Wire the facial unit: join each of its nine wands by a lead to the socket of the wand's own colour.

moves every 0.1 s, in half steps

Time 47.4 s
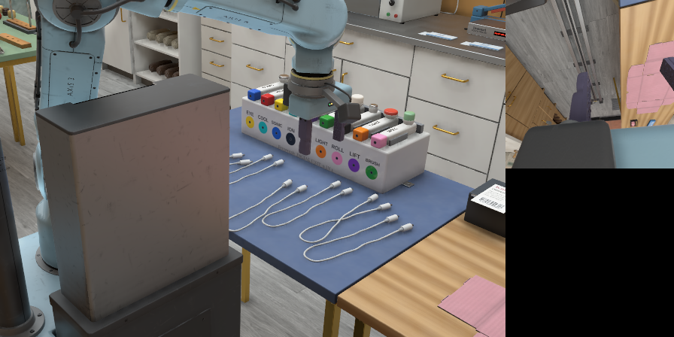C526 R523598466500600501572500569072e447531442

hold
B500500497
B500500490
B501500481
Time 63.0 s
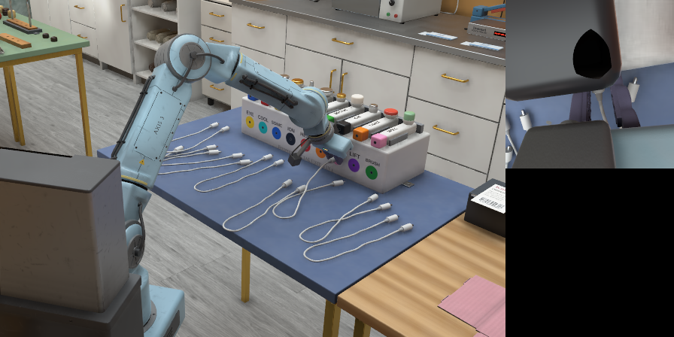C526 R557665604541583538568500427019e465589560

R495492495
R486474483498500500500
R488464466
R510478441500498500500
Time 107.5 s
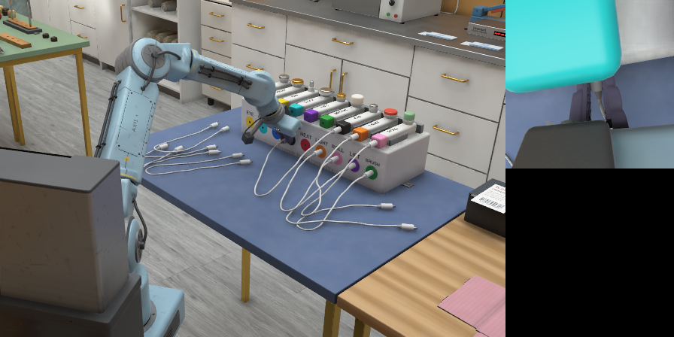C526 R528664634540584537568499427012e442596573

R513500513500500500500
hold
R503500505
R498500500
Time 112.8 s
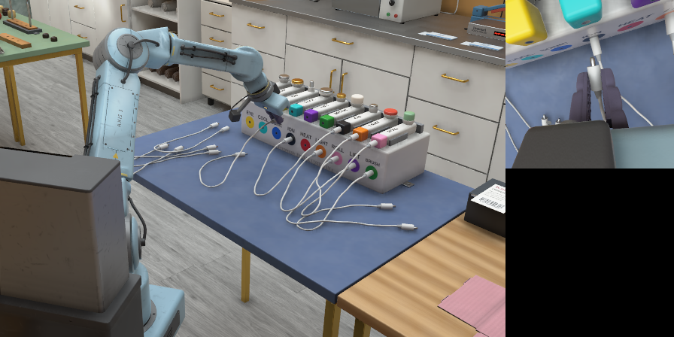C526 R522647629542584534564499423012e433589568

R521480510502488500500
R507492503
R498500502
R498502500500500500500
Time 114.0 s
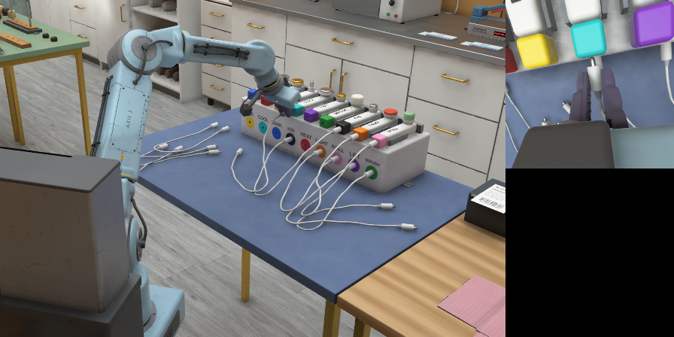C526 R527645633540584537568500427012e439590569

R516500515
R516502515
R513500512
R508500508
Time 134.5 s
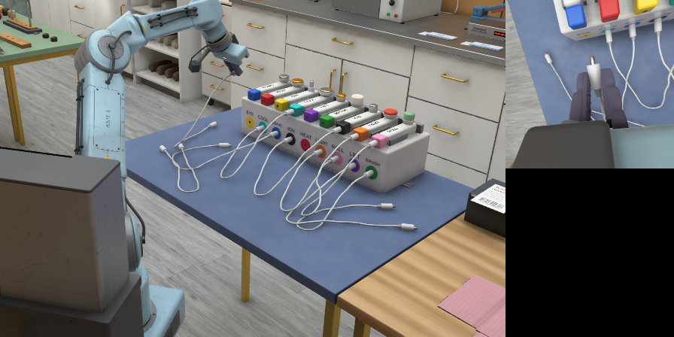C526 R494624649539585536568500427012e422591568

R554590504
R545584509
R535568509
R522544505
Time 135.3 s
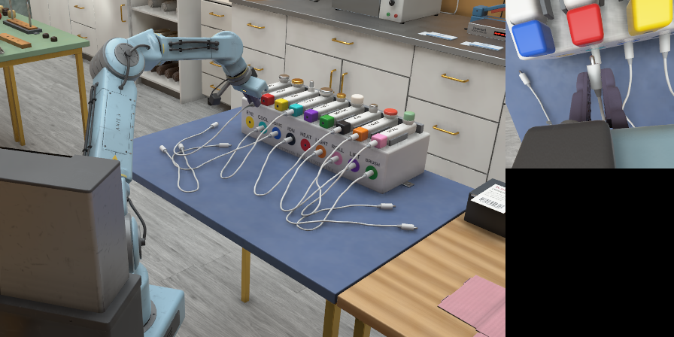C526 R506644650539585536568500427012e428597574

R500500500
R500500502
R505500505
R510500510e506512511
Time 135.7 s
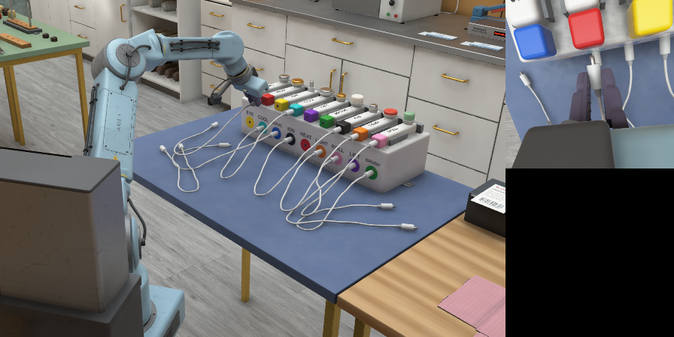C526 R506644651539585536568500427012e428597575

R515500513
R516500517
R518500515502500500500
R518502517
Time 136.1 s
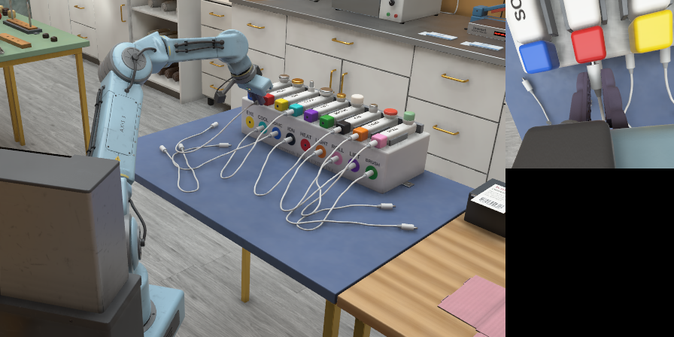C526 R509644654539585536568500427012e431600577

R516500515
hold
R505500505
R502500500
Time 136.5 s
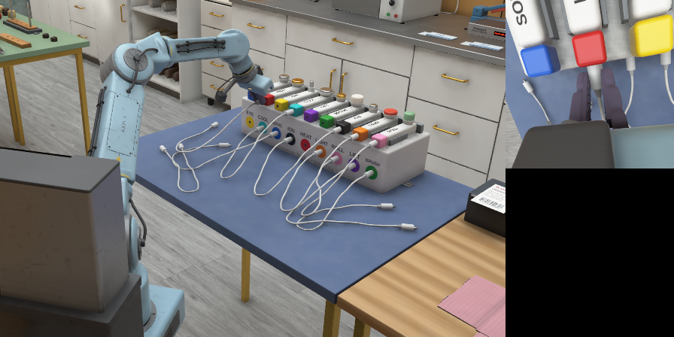C526 R509644654539585536568500427012e432600578

R500500500
hold
hold
R500500500500500500510
R500500500500500500507
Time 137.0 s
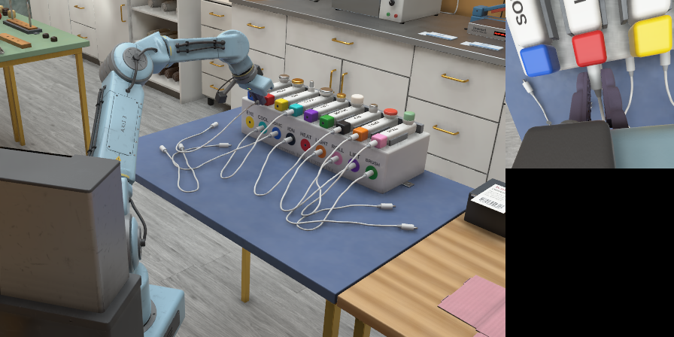C526 R509644654539585536568500427013e432600577

hold
hold
R493490497
R480472494
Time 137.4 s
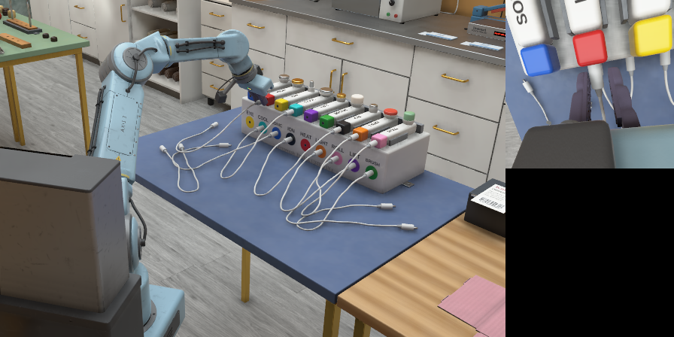C526 R509643654539585536568500427019e431600577

R460468505500496500500
R442484525500490500500
R429510542500486500500
R428534546500486498500e466522514
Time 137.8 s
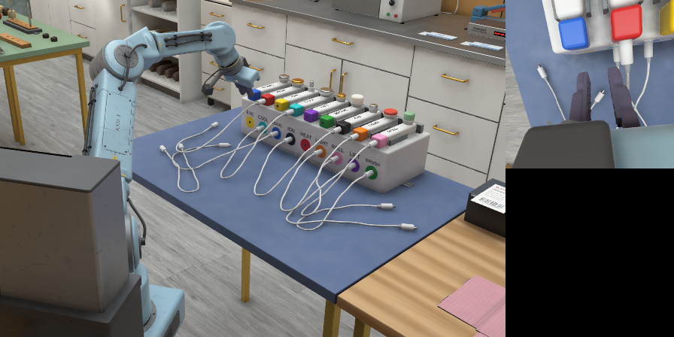C526 R497640658537584539573500431019e426598576

R429546548500486500500e465528518
R429548548500486500500e471528517
R430548546502484500500e475526516
R430550546500484500500
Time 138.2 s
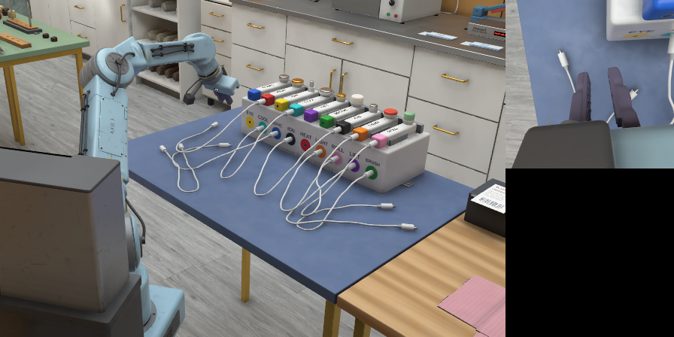C526 R482650669533584543580500440019e419605579

R436546543500486500500
R447538536500490500500
R462524525502492500500
R484512512
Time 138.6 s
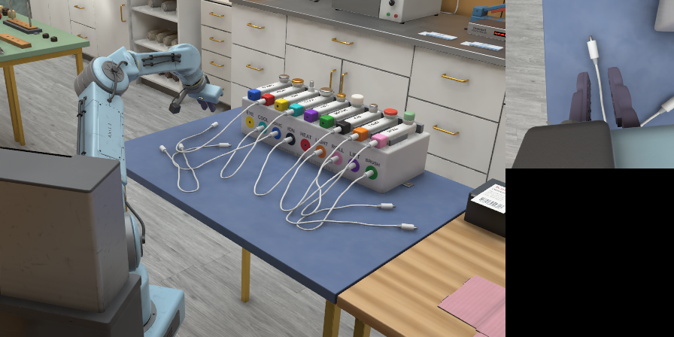C526 R470659677529584546585499447019e416610582

hold
hold
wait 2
R502498500
hold
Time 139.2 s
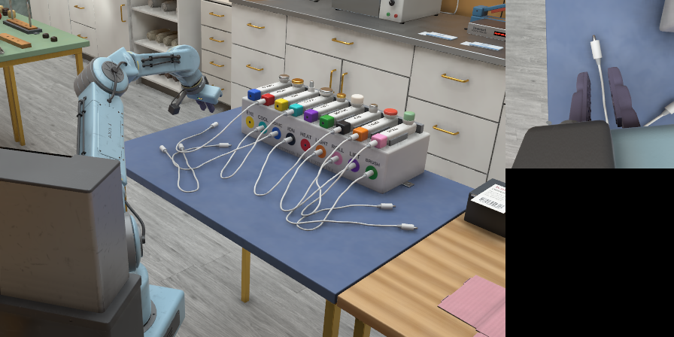C526 R470659677529584546585500447019e416610582

hold
hold
R513518522
R523538540500498500500
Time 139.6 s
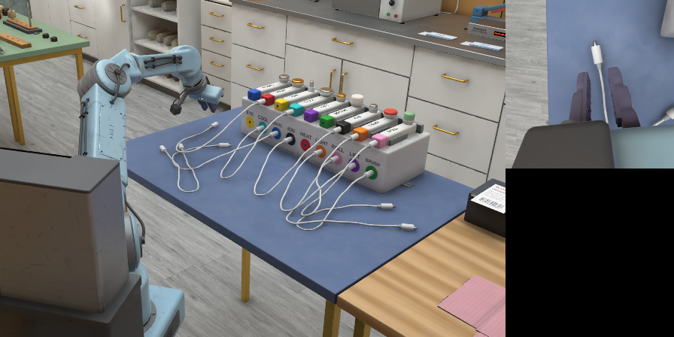C526 R472661680529584546585500447019e417612584

R522558536498496500500
R513556520
R504550509
R502538502
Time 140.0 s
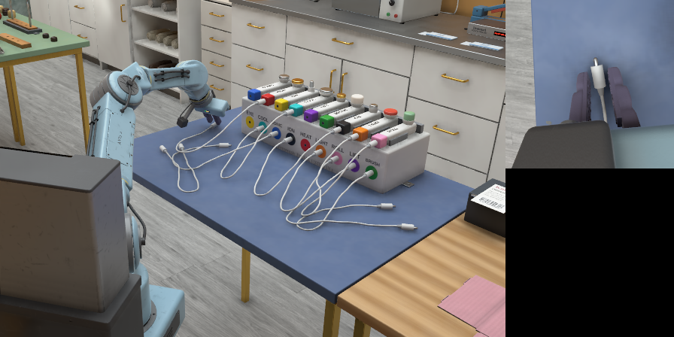C526 R474673685528584546586499449019e422620589

R500520498
hold
hold
hold
R500500500500500500481
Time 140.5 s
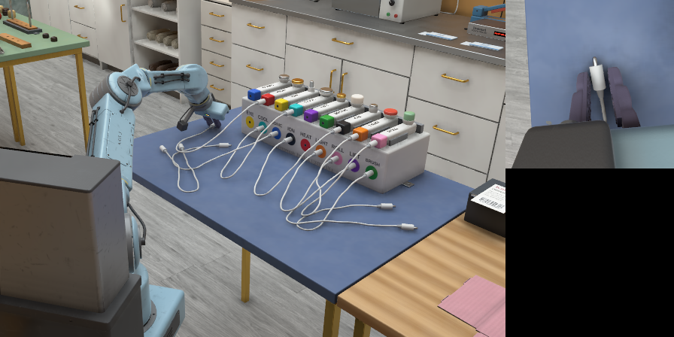C526 R474674684528584546586499449019e422621589

hold
hold
hold
hold
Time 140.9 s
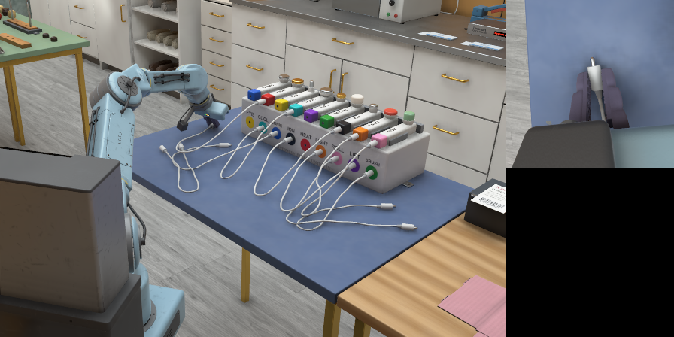C526 R474674684528584546586500449013e422621589

hold
R500496500
R500472498
R501446496500502500500
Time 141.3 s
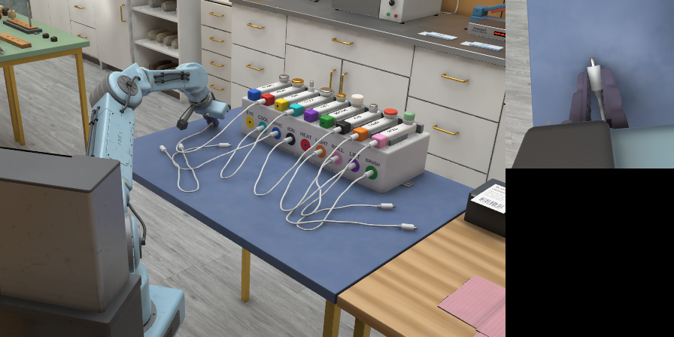C526 R474672684528584546586499449012e422620589

R502422489500506500500e495478489
R502408483500512500500
R501400475500514500500
R504402472500516500500
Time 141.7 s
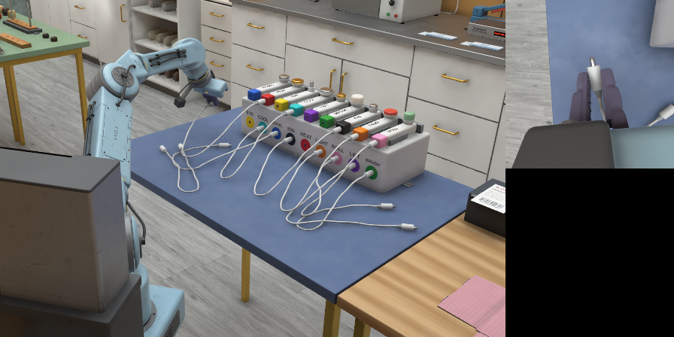C526 R475653681531584544582500443012e421613585

R511404465500518500500
R521412456500518500500
R539428444500514500500
R557450434500510500500
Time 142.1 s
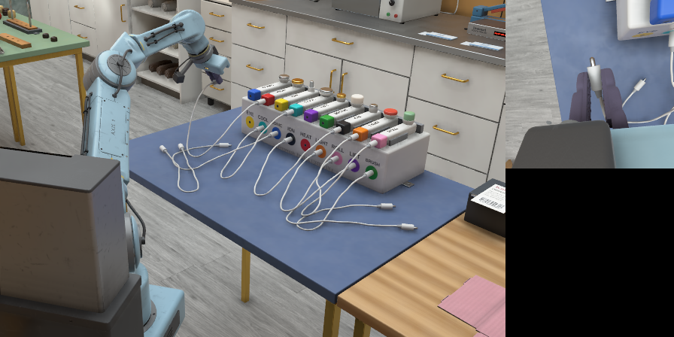C526 R479634671537584540574500433012e422604580

R568474428500508500500e503456469
R570492425498508500500e504464471
R574502426498508500500e508466472
R576504428500508500500e517466474
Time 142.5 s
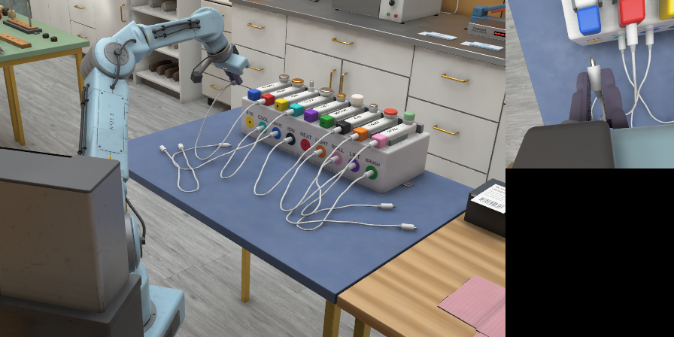C526 R495631655538584538570500429012e423595573

R578510428e523468474
R577514430
R578516434
R578518436
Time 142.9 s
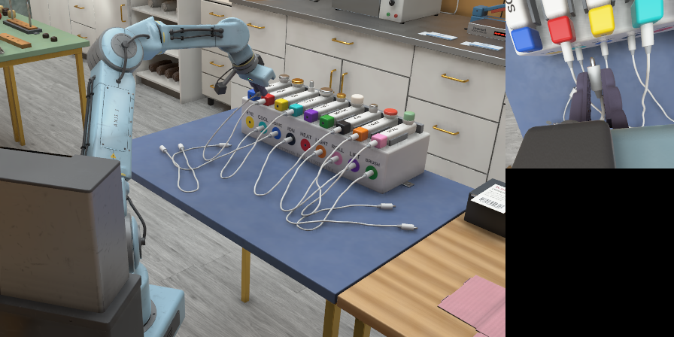C526 R512634639539584537568500427012e429589567

R578524436
R577534438
R564552447e538498496
R550574458
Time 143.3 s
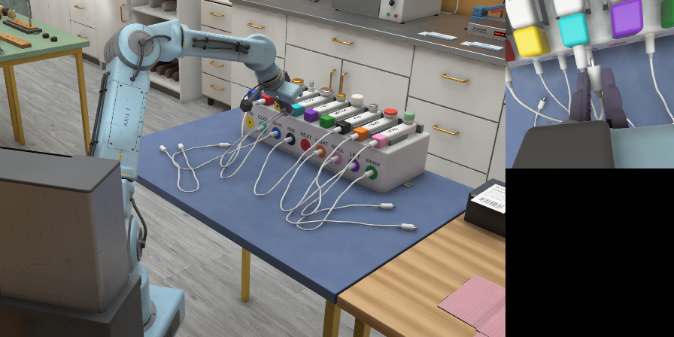C526 R528641626539584537568500427012e439586564

R536588470
R528588478
R516578488
R505562495
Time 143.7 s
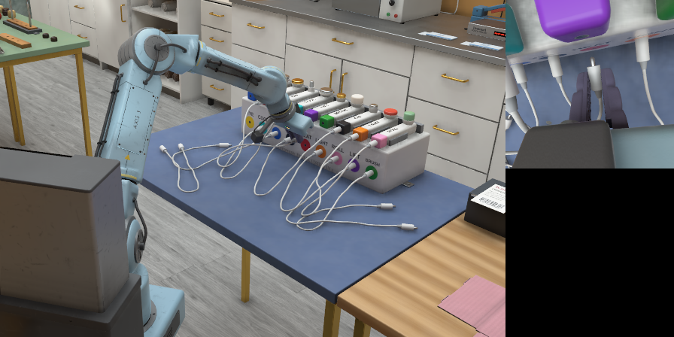C526 R534660621540584536568500427012e446589566

R500534498
hold
hold
hold
hold
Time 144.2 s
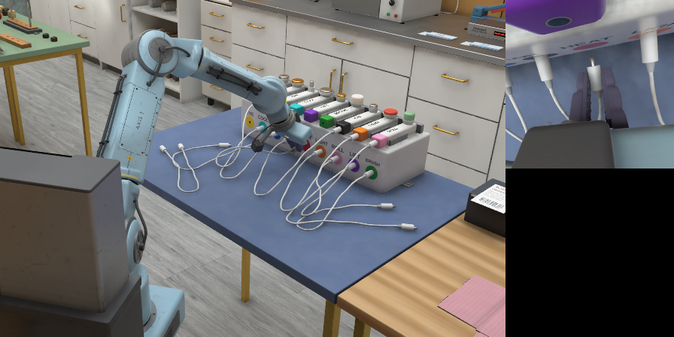C526 R534664620540584536568500427012e447589567

hold
R505500505
R513500512
R516500515
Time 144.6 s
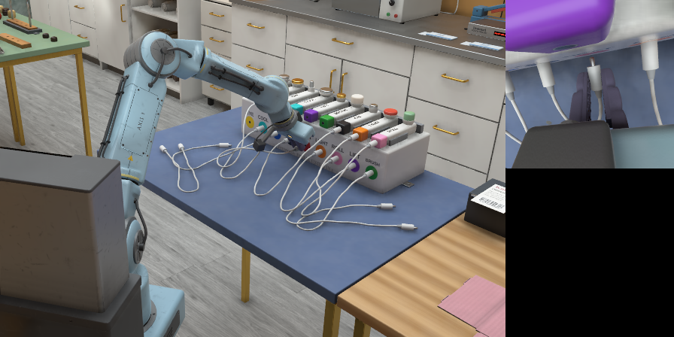C526 R536664622540584536568500427012e448590568

R516500515
R516500515502500498500
R516500517
R513500513
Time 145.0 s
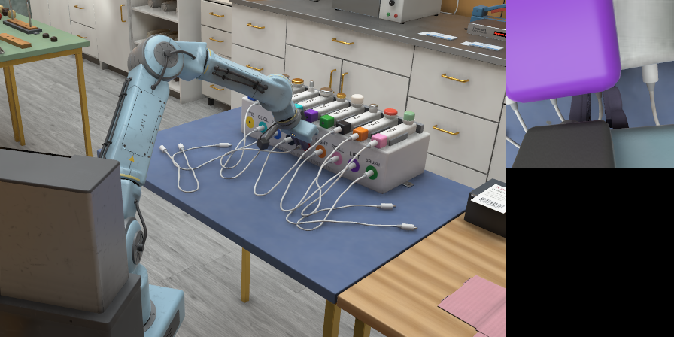C526 R538664624540585536568499426012e450593570

hold
R506500507
R500500502
R500500500
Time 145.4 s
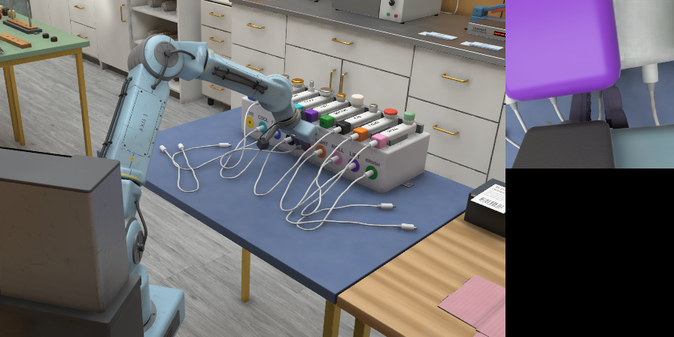C526 R538664624540584536568499427012e450593569

hold
R500500500500500500500
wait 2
R500500500500500500510
R500500500500500500507
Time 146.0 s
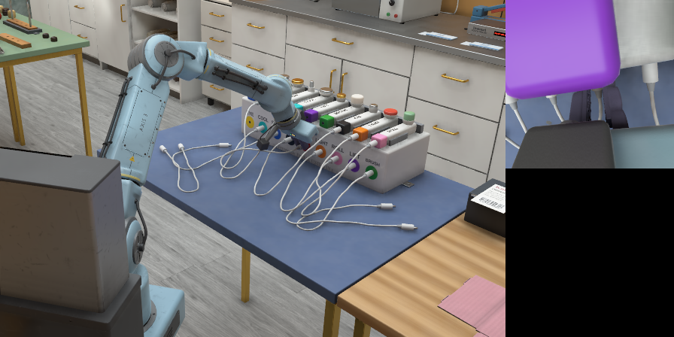C526 R538664624540584537568499427014e450592569

hold
R500500500
R498496498
R489476494e480490494
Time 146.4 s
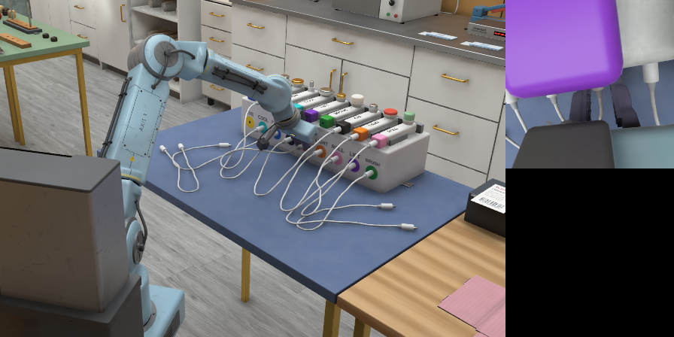C526 R538664624540584537568499427019e449592569

R481452486500502500500e470480486
R497436470500510500500e475478481
R523426454500520500500
R541428442500524500500
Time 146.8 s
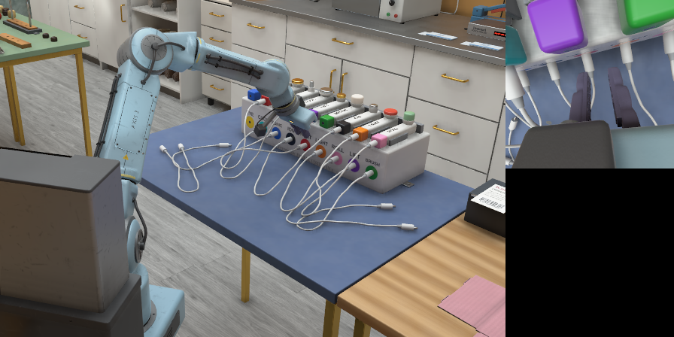C526 R538651617543584534562500422019e444588565

R549432432500524500500
R557450422500526500500
R562466417500526500500
R563482413500526500500
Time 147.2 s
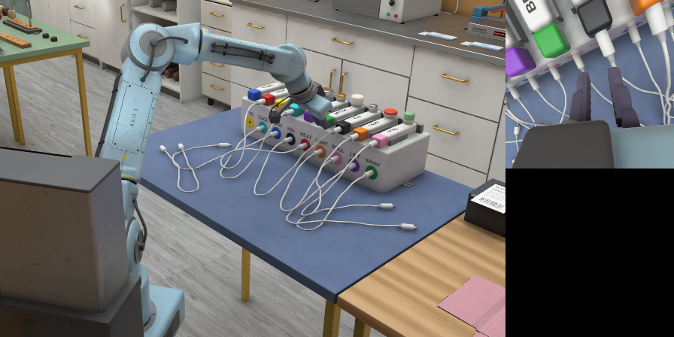C526 R549640601548584525546500411019e448585561

R564496408500526500500e532504497
R564504408498526500500
R564504410498526500500
R562512411500526500500
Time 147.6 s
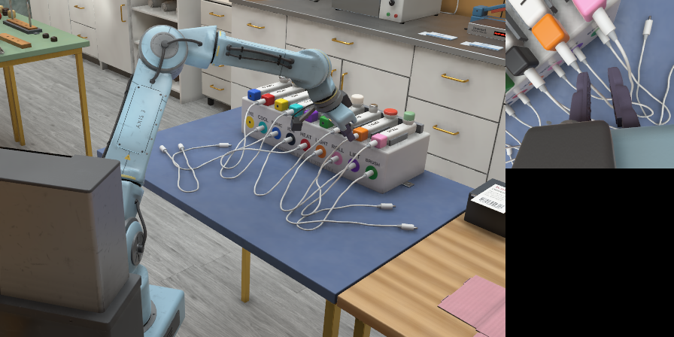C526 R563639581552584515528500404019e456586560

R558526418500526500500
R552552427500526500500
R541572442500526500500
R526580461500522500500e531542530
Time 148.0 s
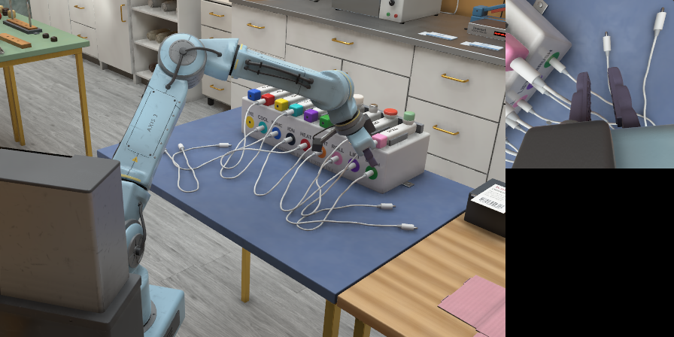C526 R574649565554584505509500400019e466591562

R514570481500516500500
R507540492500508500500
hold
hold
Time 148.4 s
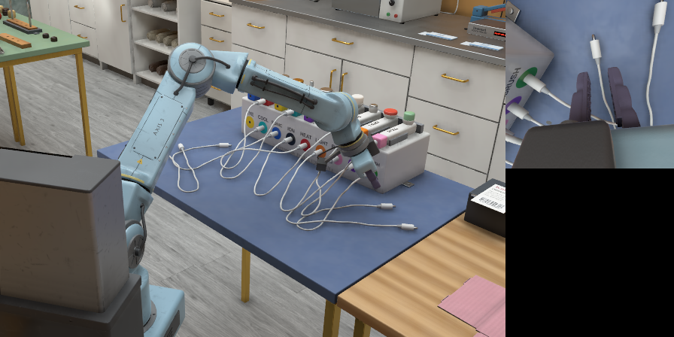C526 R576659562554584501501500400019e469596566

hold
R525518501
R548538502
R544554503
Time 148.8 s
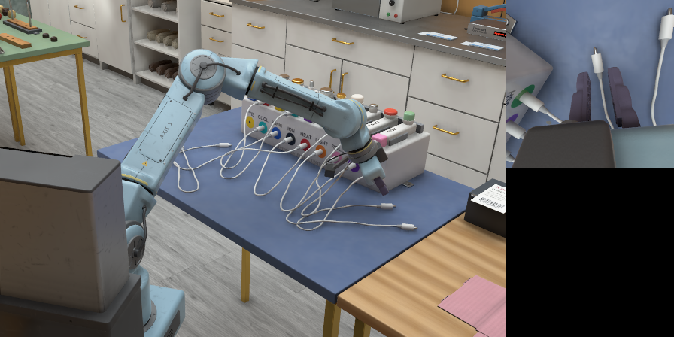C526 R582665562554584501501500400019e474600566

R521554502
R508550500500498500500
R502538500
R500520500
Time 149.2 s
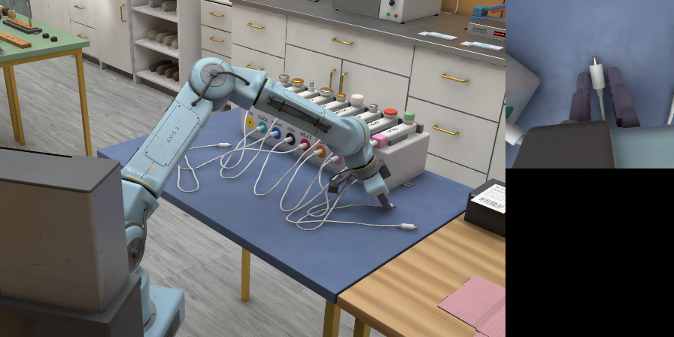C526 R584674562554584501502500400019e479604567

hold
hold
hold
R500498500500500500481
hold
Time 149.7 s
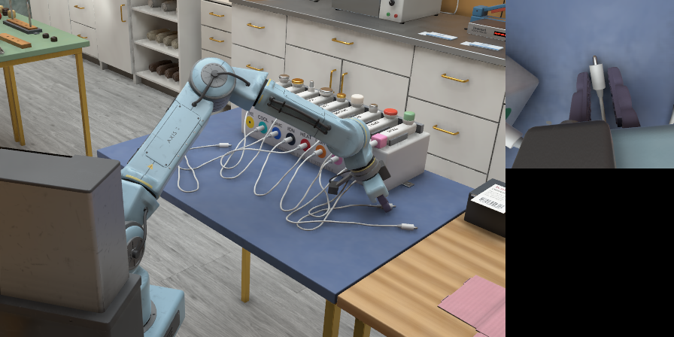C526 R584674562554584501502500400019e479604567

R500500500
hold
hold
hold
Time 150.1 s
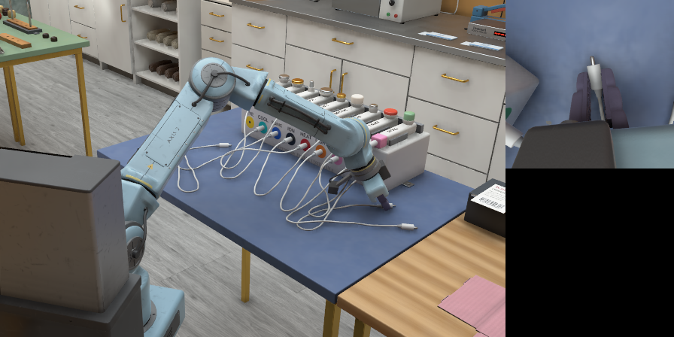C526 R584674562554584501502500400012e479604567

R500496500
R500476500
R500450500
R498428498500492500500e485472487
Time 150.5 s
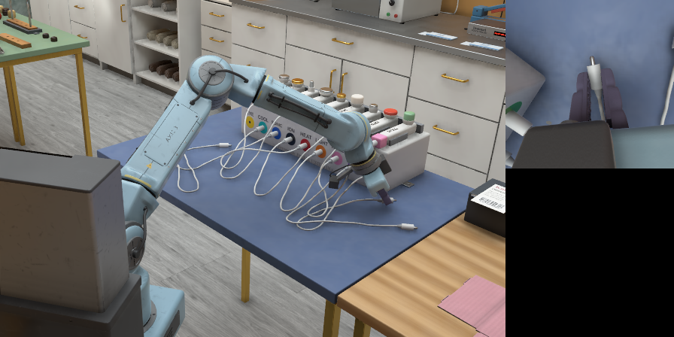C526 R584669562554584501502500400012e478602566

R496414499500486500500e484460473
R496404499500480500500e485452460
R494402499500478500500
R486404509500476500500
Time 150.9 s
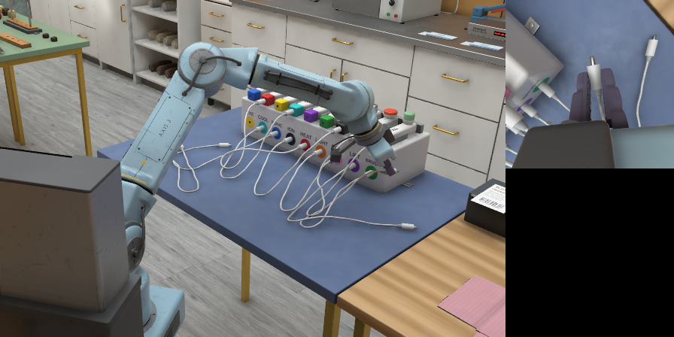C526 R583649562553584508516500401012e475593559

R473412526500474500500
R455438549500472500500
R443466568500472500500
R437490577500474500500
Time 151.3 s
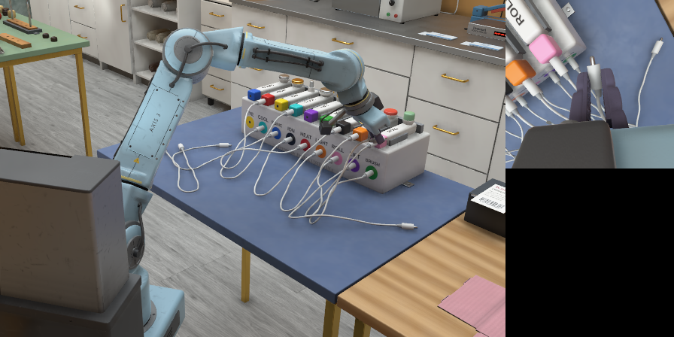C526 R574635571551584519535500406012e467584553

R436502580500476500500e455488510
R436508580500478500500
R436510580500478500500
R436508580500478502500
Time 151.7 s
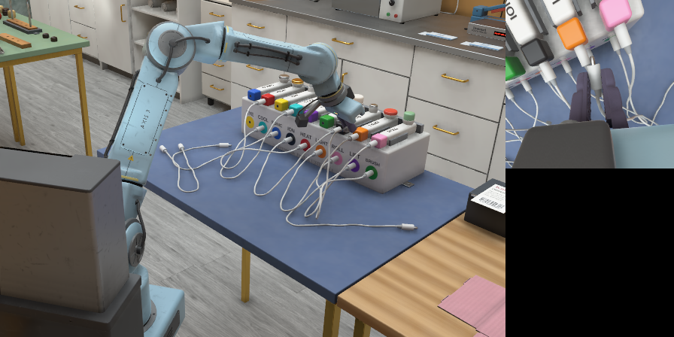C526 R560636589547584527551499414012e458582555

R436510580500478502500
R441518574500478500500
R445524565500480500500
R458530550500484500500
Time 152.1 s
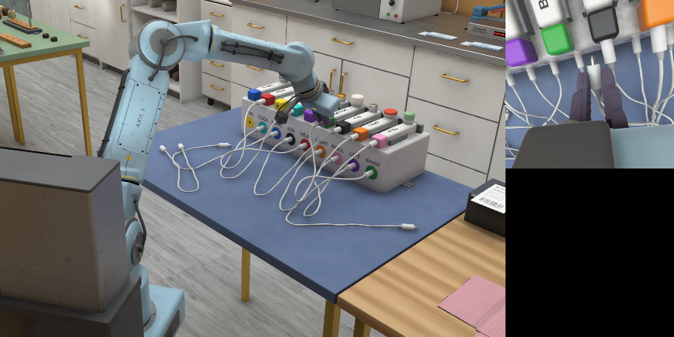C526 R547640605541584534564499423012e452582556

R469532537500488500500
R485522518
Re495506507
R500500500
